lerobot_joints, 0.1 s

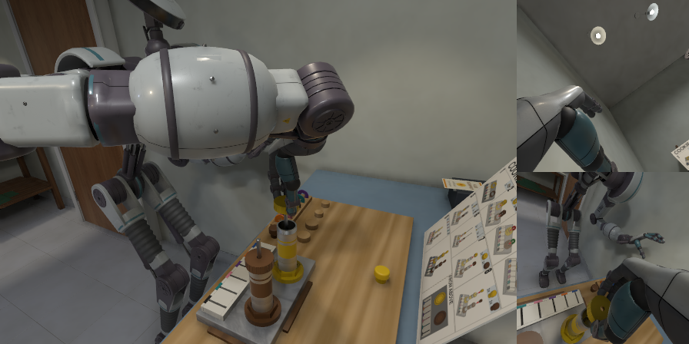R joints 128 50 -100 98 131 -83 -88, 646 -191 237, 1 -1 -100, -65 76 -2, 45, tips 22 23 153, 34 89 155, 9 89 154. L joints -9 13 17 141 12 21 5, 478 313 248, 100 -1 -2, -2 9 -100, 119, tips 21 14 152, 30 -130 154, 6 -130 154. Torso joints 421. Base. Camera 876 -690 543, -47 79 -40, 87 49 -5
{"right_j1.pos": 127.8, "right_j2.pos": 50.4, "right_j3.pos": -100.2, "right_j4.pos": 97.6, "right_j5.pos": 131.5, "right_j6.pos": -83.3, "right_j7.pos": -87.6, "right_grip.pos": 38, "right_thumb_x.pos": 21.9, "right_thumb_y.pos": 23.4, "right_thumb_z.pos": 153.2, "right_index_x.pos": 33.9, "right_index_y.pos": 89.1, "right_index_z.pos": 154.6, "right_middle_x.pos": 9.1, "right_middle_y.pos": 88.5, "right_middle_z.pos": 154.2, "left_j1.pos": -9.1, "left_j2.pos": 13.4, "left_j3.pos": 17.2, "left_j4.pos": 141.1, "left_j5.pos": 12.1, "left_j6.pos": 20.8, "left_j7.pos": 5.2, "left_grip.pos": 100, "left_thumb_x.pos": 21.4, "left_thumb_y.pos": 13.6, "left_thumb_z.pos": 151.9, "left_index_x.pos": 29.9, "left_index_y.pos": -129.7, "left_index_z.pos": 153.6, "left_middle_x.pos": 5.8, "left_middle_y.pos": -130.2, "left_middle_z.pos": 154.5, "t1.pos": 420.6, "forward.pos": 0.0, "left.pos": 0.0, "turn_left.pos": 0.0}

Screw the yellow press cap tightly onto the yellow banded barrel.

{"right_j1.pos": 127.6, "right_j2.pos": 50.4, "right_j3.pos": -99.0, "right_j4.pos": 97.4, "right_j5.pos": 131.6, "right_j6.pos": -84.3, "right_j7.pos": -87.0, "right_grip.pos": 25, "right_thumb_x.pos": 23.6, "right_thumb_y.pos": 40.2, "right_thumb_z.pos": 150.6, "right_index_x.pos": 32.7, "right_index_y.pos": 80.5, "right_index_z.pos": 152.7, "right_middle_x.pos": 9.0, "right_middle_y.pos": 81.3, "right_middle_z.pos": 152.3, "left_j1.pos": -9.2, "left_j2.pos": 13.4, "left_j3.pos": 17.1, "left_j4.pos": 141.0, "left_j5.pos": 12.1, "left_j6.pos": 20.9, "left_j7.pos": 5.1, "left_grip.pos": 100, "left_thumb_x.pos": 21.4, "left_thumb_y.pos": 13.5, "left_thumb_z.pos": 151.9, "left_index_x.pos": 29.9, "left_index_y.pos": -129.6, "left_index_z.pos": 153.6, "left_middle_x.pos": 5.8, "left_middle_y.pos": -130.1, "left_middle_z.pos": 154.5, "t1.pos": 422.2, "forward.pos": 0.0, "left.pos": 0.0, "turn_left.pos": 0.0}
